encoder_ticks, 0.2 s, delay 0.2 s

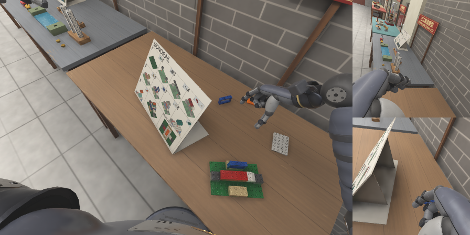R joints 28 33 -16 117 62 -89 21, 483 -146 248, -20 34 -92, 90 44 -3, 58, tips 15 -3 124, 15 97 125, 6 43 74, -10 40 66, -22 39 59. L joints 13 79 40 139 67 -94 111, 420 368 560, 73 -39 -56, -52 -85 -8, 96, tips 15 12 123, 21 -106 124, 4 -106 125, -13 -107 122, -28 -104 102. Torso joints 780. Base. Head 13 55. Camera 120 16 680, 55 12 -82, 22 -98 0
2368,2426,1868,3375,2752,1037,2288,58,15,-3,124,15,97,125,6,43,74,-10,40,66,-22,39,59,2197,2944,2507,3634,2808,976,3307,96,15,12,123,21,-106,124,4,-106,125,-13,-107,122,-28,-104,102,780,0,0,2048,2192,2678

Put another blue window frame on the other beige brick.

2437,2384,1833,3381,2593,994,2482,58,15,-3,124,15,97,125,6,44,74,-10,40,66,-22,40,59,2197,2944,2507,3634,2808,976,3307,96,15,12,123,21,-106,124,4,-106,125,-13,-107,122,-28,-104,102,780,0,0,2048,2192,2678
